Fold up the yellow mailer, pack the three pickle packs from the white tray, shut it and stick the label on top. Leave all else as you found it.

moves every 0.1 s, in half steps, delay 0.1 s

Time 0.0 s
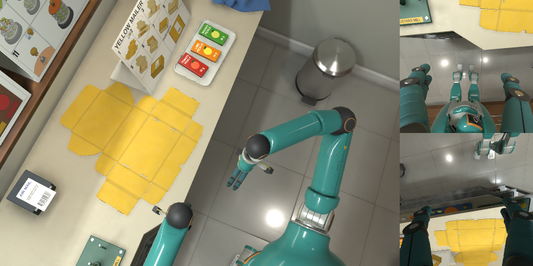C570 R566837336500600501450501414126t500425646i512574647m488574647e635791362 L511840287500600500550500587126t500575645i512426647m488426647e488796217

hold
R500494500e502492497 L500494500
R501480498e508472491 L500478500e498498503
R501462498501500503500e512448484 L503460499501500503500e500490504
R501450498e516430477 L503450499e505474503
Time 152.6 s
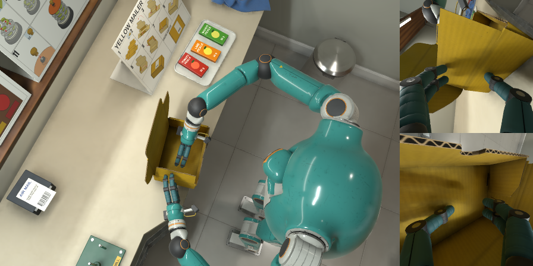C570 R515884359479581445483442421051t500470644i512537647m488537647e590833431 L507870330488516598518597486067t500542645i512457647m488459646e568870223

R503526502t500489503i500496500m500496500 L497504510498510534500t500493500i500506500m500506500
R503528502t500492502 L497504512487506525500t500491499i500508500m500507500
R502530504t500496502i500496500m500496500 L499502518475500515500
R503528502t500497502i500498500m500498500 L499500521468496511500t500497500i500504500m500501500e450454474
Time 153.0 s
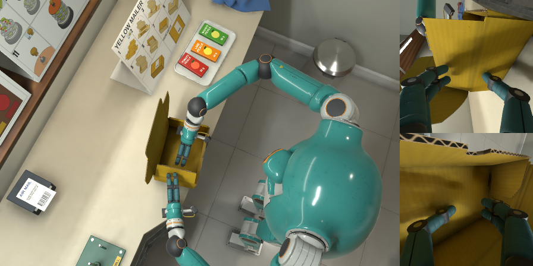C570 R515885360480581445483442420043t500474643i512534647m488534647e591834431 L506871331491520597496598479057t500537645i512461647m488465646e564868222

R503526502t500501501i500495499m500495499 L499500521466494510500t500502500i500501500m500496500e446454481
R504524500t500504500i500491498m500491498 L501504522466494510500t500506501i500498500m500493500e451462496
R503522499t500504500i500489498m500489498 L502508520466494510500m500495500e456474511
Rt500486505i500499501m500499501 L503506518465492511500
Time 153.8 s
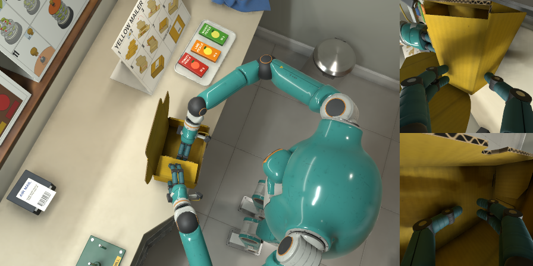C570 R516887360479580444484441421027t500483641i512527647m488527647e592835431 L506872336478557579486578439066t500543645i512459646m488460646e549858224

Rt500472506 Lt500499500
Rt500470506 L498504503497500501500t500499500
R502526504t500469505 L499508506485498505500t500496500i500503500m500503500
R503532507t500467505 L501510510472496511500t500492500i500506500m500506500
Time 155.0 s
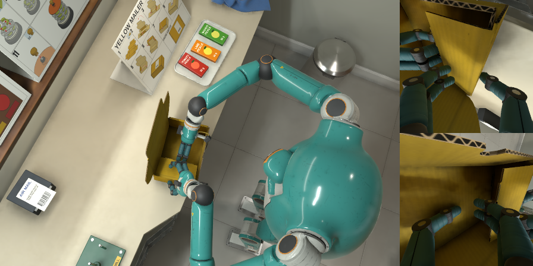C570 R516887360479580444484440421023t500481642i512521646m488522646e592835431 L507877338457580543479537410047t500532645i512465646m488471646e536854243

Rt500456503i500505501m500504501 L497516501478498510500t500496499i500506500m500503500
Rt500456503i500501500m500499500 L497514498479498508500i500506500
Ri500499500 L497512498482498506500t500496500i500506500m500503500
Ri500498500 L495510497486500503500t500497500m500503500
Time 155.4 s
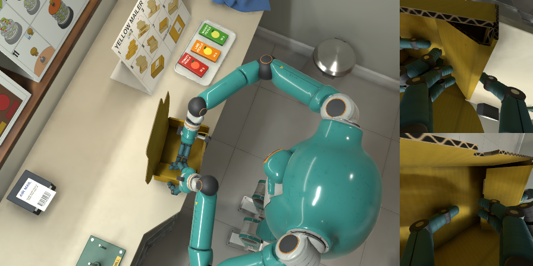C570 R516886359479580444484440421034t500478642i512529647m488528647e591835431 L507880337451582529479521405040t500529644i512469646m488473646e533853249

Rt500457502 L495510497487500502500t500497500i500505500m500503500
L495510497489500503500t500497500i500505500m500503500
L495510497490500501500i500505500m500503500
L495512497491500499500t500497500i500505500m500503500
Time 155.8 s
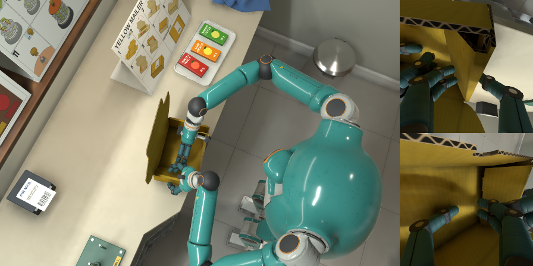C570 R516886359479580444484440421033t500477642i512528647m488528647e591835431 L507882336449583523478513403033t500525644i512473646m488476646e532852251

L496512495491500499500t500497500i500506500m500503500
L496512495492500498500t500496499i500507499m500504499
L498512496492500498500t500495499i500507499m500505499
L497512498492500498500t500494499i500507499m500506499
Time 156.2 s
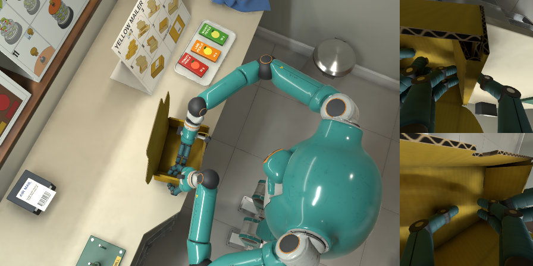C570 R516886359479580444484440421033t500477642i512528647m488528647e591835431 L506884335450585518479508403026t500521644i512477646m488479645e532852252

L497512498492500498500t500495499i500507499m500506499
L496512495491500499500t500495498i500508498m500507499
L496510495491500499500t500495498i500509498m500507499
L496510495492500498500t500494499i500510498m500508499
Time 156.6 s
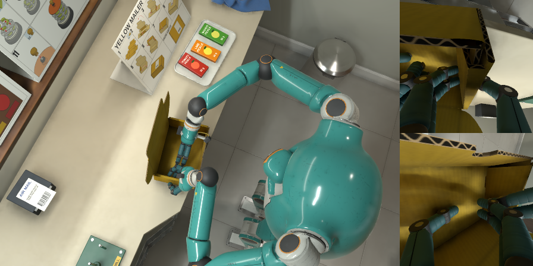C570 R516886359479580444484440421033t500477642i512528647m488528647e591835431 L507885335450586514478503402018t500516643i512479646m488482645e531851254

L496512495t500494498m500508498
Lt500493498i500511498m500509498
Lt500493497i500512497
Lt500492497m500510497
Lt500491496i500513496m500511497
Lt500490496
Li500514496
Lt500489495m500512496
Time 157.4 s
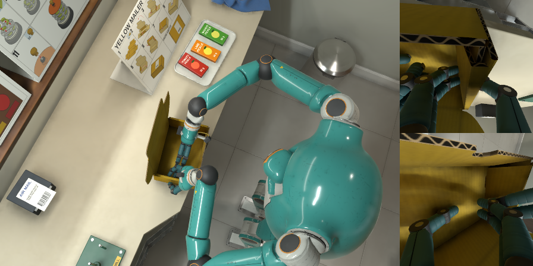C570 R516886359479580443484440421033t500477642i512528647m488528647e591835431 L507885335451586513478502402017t500515643i512480646m488483645e531851255

Lt500488495i500515496m500513496
Lt500487494i500515495
Li500516495m500514495
hold
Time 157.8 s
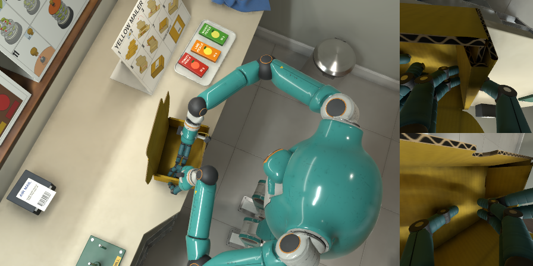C570 R516886359479580443484440421033t500477642i512528647m488528647e591835431 L507885335451586513478502402016t500515643i512480646m488483645e531851255

hold
hold
hold
hold
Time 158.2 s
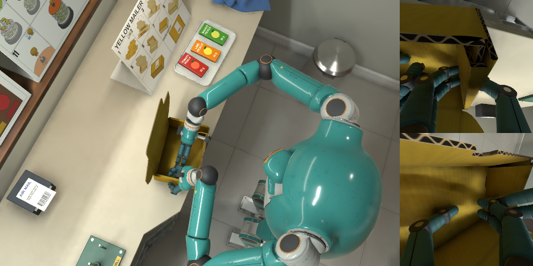C570 R516886359479580444484440421033t500477642i512528647m488528647e591835431 L507885335451586513478502402015t500515643i512481646m488484645e531851255

R503532511 L497508493501500498500
R503530511 L495502492507500497500
R504528512 L495500492510500495500
L497496493512498496500t500487494m500514495
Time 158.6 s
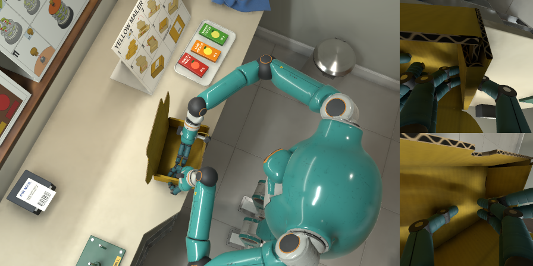C570 R516886359479580443484440421034t500476643i512528647m488528647e591835431 L506885334453587517478507403013t500513642i512483646m488484645e531852252

R504530512 L496494495514498497500t500486494i500516494m500516494
Rt500460502 L498490496514500497500m500516495
L498490499i500513495m500515495
Rt500461502 Lt500488495m500515495
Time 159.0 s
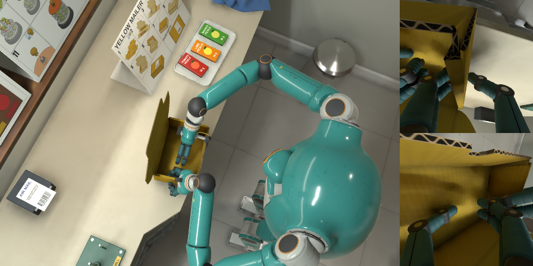C570 R516886359479580443484440421035t500475643i512528647m488528647e591835431 L506885334455586523478515404004t500510642i512489644m488487645e533853248

Li500512496m500516494
Lt500487494m500516493
R503526514t500477504 Lt500486493i500512495m500517492
R501500514515502495500t500494503i500497499m500497499 L497498501t500485493i500513495
R494468513525502494500t500501502i500494499m500494499 L497502501
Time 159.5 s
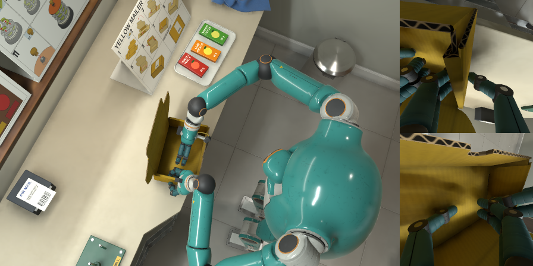C570 R516885360480582447483444419037t500473644i512527647m488527646e590833431 L506884334455586524478515404004t500510643i512489645m488488646e533853248

R486444501528500496500t500510498i500490498m500491498 L497504501
R476432490529500494500t500514496i500491498m500491498e445428471
R461438472532502494500t500515495i500489497m500489497e429428443 Lt500488495i500510496m500515494
R446446453531502495500t500497502i500502501m500502501e422434417 Lt500491497i500507497m500512495
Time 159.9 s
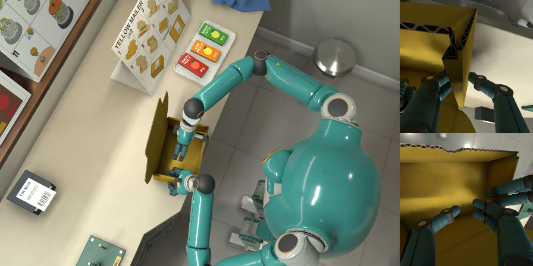C570 R510871359483593466480463409015t500484642i512516644m488517644e579818425 L506884334454586524478515404004t500510643i512490645m488488646e533853247

R449468446528500496500t500492504i500506503m500506503
R460490446524500496500t500492504m500506503 Lt500491496
R474506447518500497500i500503501
R482510449514500497500 Lt500490495i500509496m500513494
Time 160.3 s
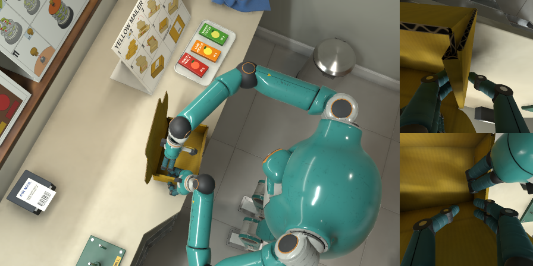C570 R501867347486598483479481404027t500477646i512522647m488522647e566811406 L506884334454586524478515404004t500510643i512489645m488488646e533853247

R491510469508500498500 Lt500488494i500510495m500514493
Lt500491496i500508497m500512495
R500504500
R500502500 Lt500490496m500513495
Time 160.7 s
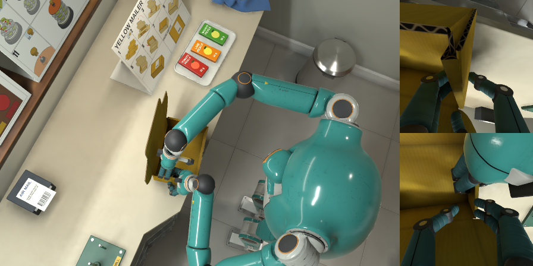C570 R500868343487598487479485403027t500477646i512522647m488522647e564810400 L506884334454586524478515404004t500510643i512489645m488488646e533853247

R498504499 Lt500487494i500511495m500515493
R498510496500498496500 Lt500485493i500513495m500517492
R495516492501498494500
R497516493500498496500 Lt500484493m500518492
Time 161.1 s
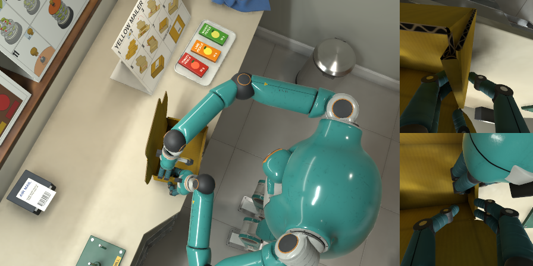C570 R500869342489599488480486403027t500477646i512522647m488522647e563811398 L506884334454586524478515404004t500510643i512490645m488489646e533853247

R498516496 Li500513494
R500516500501500498500
R501516503
R501520503
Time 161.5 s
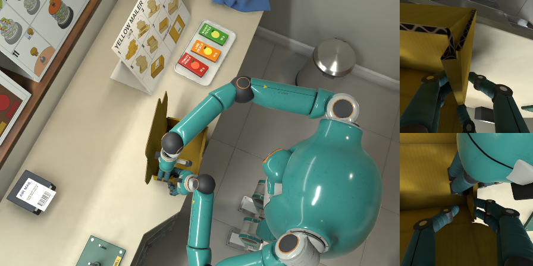C570 R499871342490599487480485403027t500477646i512521645m488522647e563812396 L506884334454586524478515404003t500510643i512490645m488489646e533852247

R501522503
Ri500501502
hold
Ri500501503m500501500
Ri500502503
L500506500t500487494i500512495m500517492
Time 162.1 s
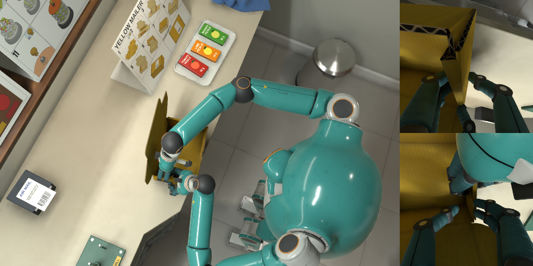C570 R499871341490599486480484403026t500477646i512521645m488521646e563812396 L506884334454586524478515404003t500510643i512490645m488489646e533853247

Ri500502504 L500508500t500490495i500510496m500515493
L500512500t500492497i500508497m500513494
Ri500503504 L500514500t500493497i500507497m500512494
L500516500t500494498i500506498m500511495
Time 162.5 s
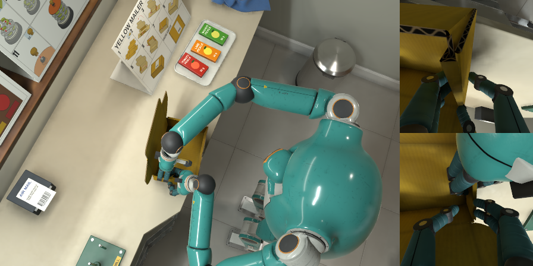C570 R499871342490598486480484403027t500477646i512521646m488522646e563812396 L506885334454585524478516404004t500510643i512490645m488489646e533853247

Lt500495499i500505498
L501516498m500510496
Ri500504504 Li500504499m500509497
hold
